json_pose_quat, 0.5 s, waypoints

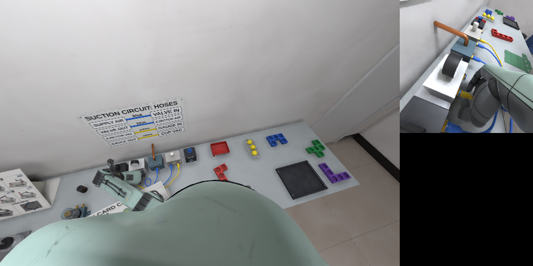R 242 535 49, 7 34 -94, 50 -82 -27, 11, tips 22 35 129, 23 78 131, 8 53 89, -13 49 80. Base. Head 20 55. Camera 98 26 993, 54 20 -82, 35 -94 0
{"arm": {"position": [0.242, 0.535, 0.049], "rotation": [0.160, -0.952, -0.249, -0.079], "gripper": 0.011, "thumb": [0.022, 0.035, 0.129], "index": [0.023, 0.078, 0.131], "middle": [0.008, 0.053, 0.089], "ring": [-0.013, 0.049, 0.080]}, "base": [0.000, 0.000, 0.000], "head": [0.353, 0.953]}

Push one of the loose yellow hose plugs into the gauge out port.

{"arm": {"position": [0.240, 0.521, 0.195], "rotation": [0.125, -0.869, -0.463, -0.121], "gripper": 0.013, "thumb": [0.022, 0.033, 0.129], "index": [0.023, 0.080, 0.131], "middle": [0.008, 0.053, 0.090]}}
